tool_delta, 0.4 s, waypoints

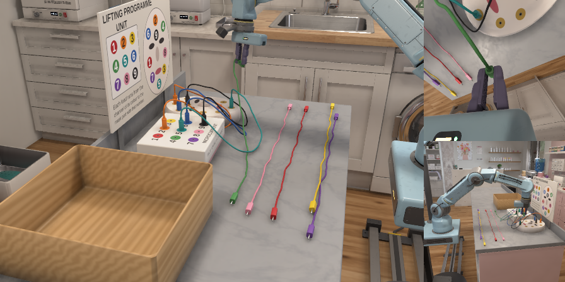R 86 384 1367, -9 99 -13, -82 0 57, 11. Base. Camera 554, 0 44 90, 100 0 0

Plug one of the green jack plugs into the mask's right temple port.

R524579481490550523489
